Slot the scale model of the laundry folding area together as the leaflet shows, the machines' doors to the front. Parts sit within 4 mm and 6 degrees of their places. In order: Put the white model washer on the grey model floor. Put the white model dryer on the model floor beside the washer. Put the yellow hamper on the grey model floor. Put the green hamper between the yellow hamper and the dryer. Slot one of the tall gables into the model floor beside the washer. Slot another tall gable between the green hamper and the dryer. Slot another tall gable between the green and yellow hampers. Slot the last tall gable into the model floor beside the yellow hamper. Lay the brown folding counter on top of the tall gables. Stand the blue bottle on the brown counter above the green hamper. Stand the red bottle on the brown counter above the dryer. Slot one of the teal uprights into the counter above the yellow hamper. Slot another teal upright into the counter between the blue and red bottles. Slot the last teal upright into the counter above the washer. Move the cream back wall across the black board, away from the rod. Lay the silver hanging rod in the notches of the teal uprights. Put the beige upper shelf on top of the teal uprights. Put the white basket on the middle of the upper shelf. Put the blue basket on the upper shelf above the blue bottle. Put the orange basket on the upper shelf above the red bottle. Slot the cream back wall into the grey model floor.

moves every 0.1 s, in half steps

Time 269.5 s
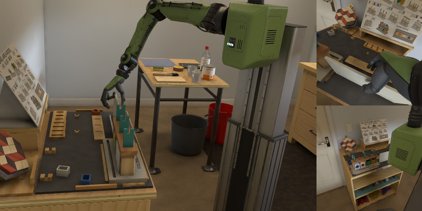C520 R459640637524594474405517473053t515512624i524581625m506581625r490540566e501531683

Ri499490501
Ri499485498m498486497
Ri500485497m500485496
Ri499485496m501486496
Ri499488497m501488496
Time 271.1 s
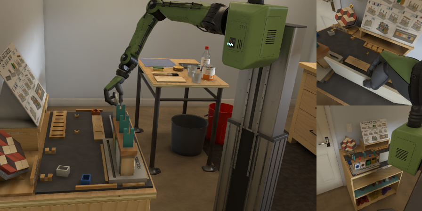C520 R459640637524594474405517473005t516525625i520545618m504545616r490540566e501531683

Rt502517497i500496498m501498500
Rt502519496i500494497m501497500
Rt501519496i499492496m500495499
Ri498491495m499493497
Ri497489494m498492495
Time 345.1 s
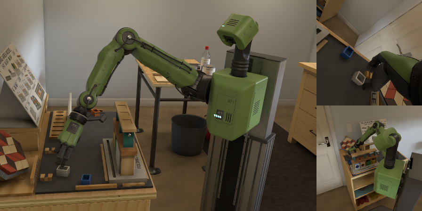C520 R428654524466594502494500400046t515516625i524577625m506577625r490540567e472557591

R500520500e500524503
R502510501e500514503
hold
hold
R500502500
R500510500e500510500
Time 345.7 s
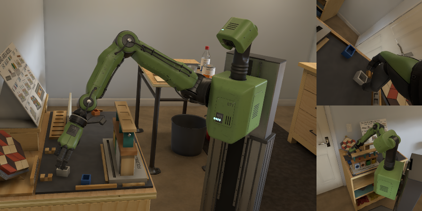C520 R428656525466594502494500400046t515516625i524577625m506577625r490540567e472560592

R500524500e500524500
R500536500e500538500
R500538500e500540500
R501530498e500530500
hold
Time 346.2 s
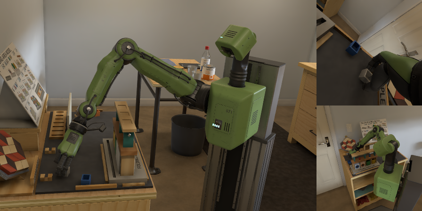C520 R428664525466594502494500400046t515516625i524577625m506577625r490540567e472567592

hold
hold
hold
hold
Rt501510500i497490500m498490500
hold
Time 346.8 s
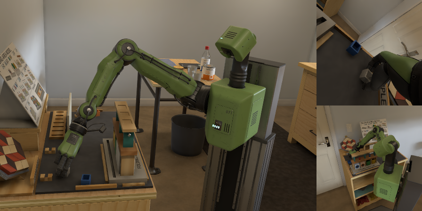C520 R428664524466594502494500400041t515518625i523575625m506575625r490540567e472568592

R500500500
hold
Rt500502500
Rt500504499i500498500m499499500
Rt501505499m499498500
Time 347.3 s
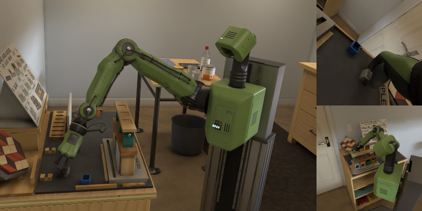C520 R428664524466594502494500400027t516525625i521568626m504568625r490540567e472568592

Rt501506498i501497500
Ri501496499m500497499
hold
hold
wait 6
R500498500
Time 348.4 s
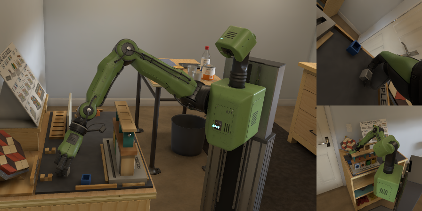C520 R428664524466594502494500400026t516526624i522567625m503567625r490540567e472568592

R500492500e500494500
R500482500e500482500
R500470500e500472500
R502462501e500462500
R502454501e500454503
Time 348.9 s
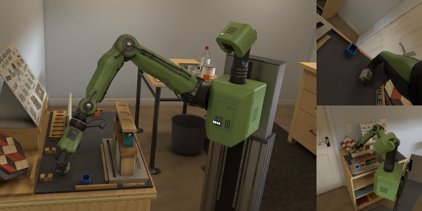C520 R428659524466594502494500400026t516526624i522567625m503567625r490540567e472562592

R502446501e501450506
R500438500e501448508
R502440501e502450507
R502448501e500452503
R502452501e500454500
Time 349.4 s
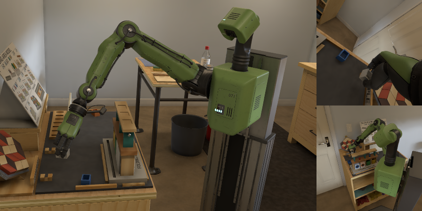C520 R428646524466594501495499400026t516526624i522567625m503567625r490540567e472549593

R502452501e500452500
R502450501e500452500
R502450501e500452500
R502450501e500452500
R502452501e500454500
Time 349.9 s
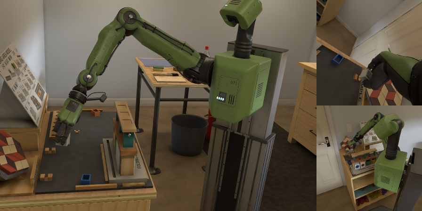C520 R428632524466594501494499400026t516526624i522567625m503567625r490540567e472537593

R502450501e500452500
R502450501e500452500
R502448501e502452501
R502452501e500454500
R502450501e500452500
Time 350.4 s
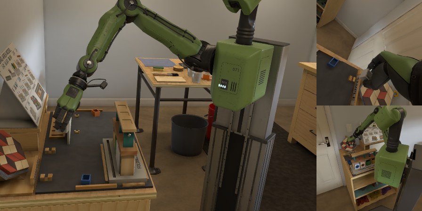C520 R428620524466594501494499400026t516526624i522567625m503567625r490540567e472524593

R502452501e500454500
R500450500e500452500
R502450501e500452500
R502454501e500454500
R502462501e499456494
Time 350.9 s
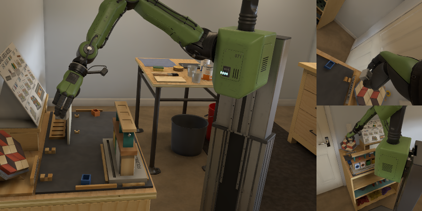C520 R428608524466594501494499400026t516526624i522567625m503567625r490540567e472512593

R500472500e499466494
R500482500e500480497
hold
hold
hold
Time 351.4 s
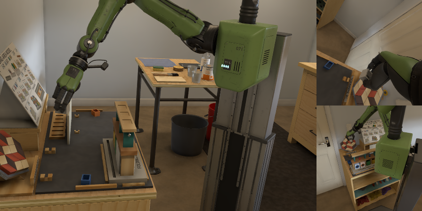C520 R428604525466594502494500400026t516526624i522567625m503567625r490540567e472507592

hold
hold
B500500504
B500500515
B500500530
R502498494 B500500545
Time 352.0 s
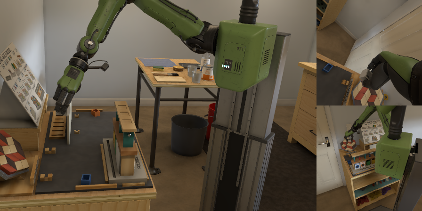C520 R431603519466594501498500400026t516526624i522567625m503567625r490540567e472507587

B500500558
B500500568
R503500497 B500500574
B499500577
B499500577
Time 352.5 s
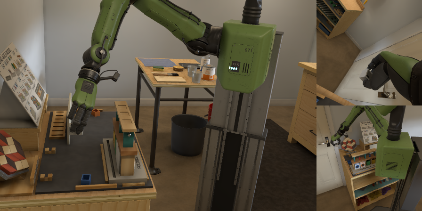C520 R452603482466594493521500402026t516526624i522567625m503567625r490540567e476507558

B499500574
B500500568
B499500558
B499500545
B499500531
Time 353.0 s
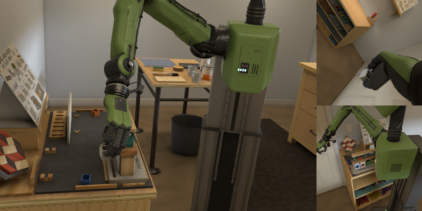C520 R478604454468594486541500409026t516526624i522567625m503567625r490540567e486507533

R498498506 B499500516
R496500505 B495500505
B487500500
B475500501
B462500504
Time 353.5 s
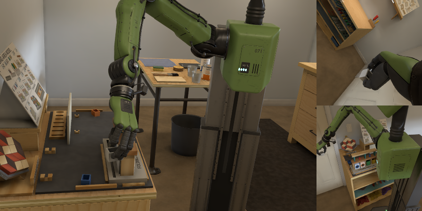C520 R482604455469594485544500410026t516526624i522567625m503567625r490540567e487507536

B451500507
B443499507
B437499507
B433499506
B431499505
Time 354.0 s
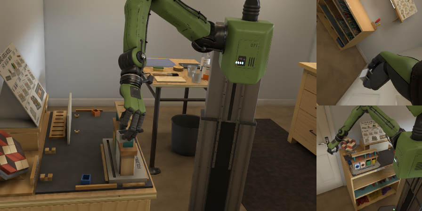C520 R486604484469594485545500411026t516526624i522567625m503567625r490540567e490507565

B431499505
B434499504
B439499503
B447499502
B456499501
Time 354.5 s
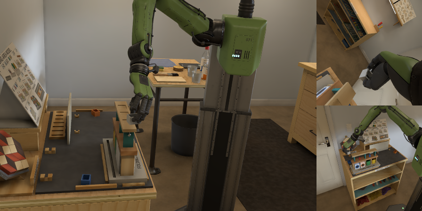C520 R490603516469594484546500411026t516526624i522567625m503567625r490540567e493507596

R499502494 B468499500
B479499500
hold
hold
hold
